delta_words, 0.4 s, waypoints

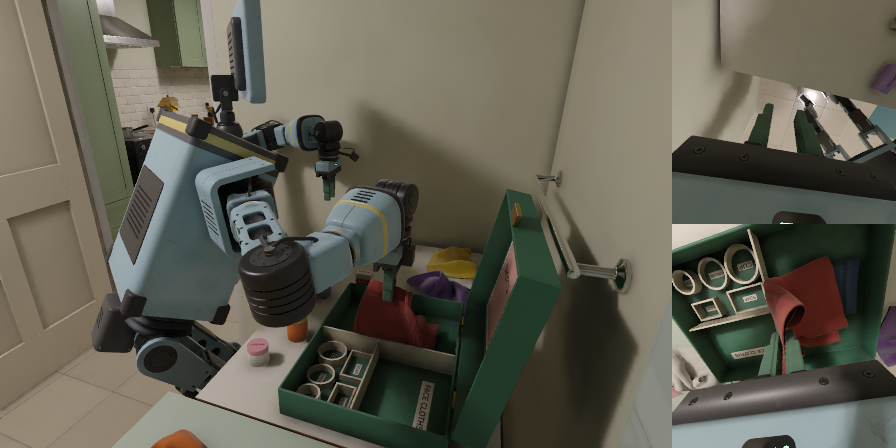R 110 430 705, -2 100 -3, 36 4 93, 6. L -23 375 1239, 1 100 0, -35 0 -94, 29. Base. Camera 1389, 0 36 93, 100 0 0

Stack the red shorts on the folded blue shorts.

R right 29 down 47 away 84 tipnear 20 tipleft 7 open 1 L right 0
